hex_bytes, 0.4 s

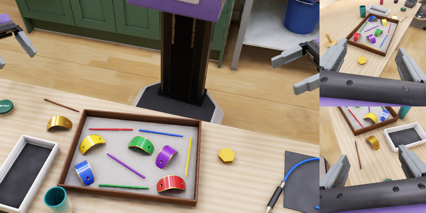R -398 595 680, 59 57 -58, -49 -32 -81, 94. L 297 526 541, -91 33 -25, -21 13 97, 94. Camera 768, 0 77 64, 100 0 0

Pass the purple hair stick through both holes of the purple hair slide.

9DCAE9B3186058E797000800800800800800800000
